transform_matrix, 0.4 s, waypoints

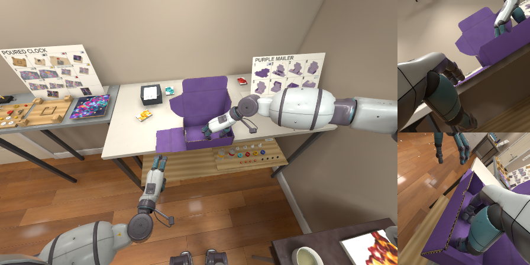R 597 -124 874, 20 4 -98, -6 100 3, 45, tips 19 25 153, 28 90 154, 6 91 155. L 439 142 835, 73 -8 -68, -67 7 -73, 92, tips 21 -2 153, 30 -114 155, 6 -114 154. Base. Head -4 53. Camera 137 -5 1512, 60 -4 -80, -7 -100 0
right matrix: -0.977 -0.060 0.203 0.597 -0.053 0.998 0.037 -0.124 -0.204 0.026 -0.979 0.874; gripper: 0.045; thumb: 0.019 0.025 0.153; index: 0.028 0.090 0.154; middle: 0.006 0.091 0.155
left matrix: -0.109 -0.675 0.730 0.439 -0.994 0.071 -0.083 0.142 0.005 -0.735 -0.678 0.835; gripper: 0.092; thumb: 0.021 -0.002 0.153; index: 0.030 -0.114 0.155; middle: 0.006 -0.114 0.154
base: 0.000 0.000 0.000
head: -0.071 0.921

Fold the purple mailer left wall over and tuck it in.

right matrix: -0.979 -0.065 0.193 0.583 -0.062 0.998 0.021 -0.128 -0.194 0.009 -0.981 0.861; gripper: 0.046; thumb: 0.022 0.026 0.153; index: 0.030 0.091 0.154
left matrix: -0.109 -0.675 0.729 0.440 -0.994 0.071 -0.083 0.142 0.004 -0.734 -0.679 0.835; thumb: 0.021 -0.002 0.154
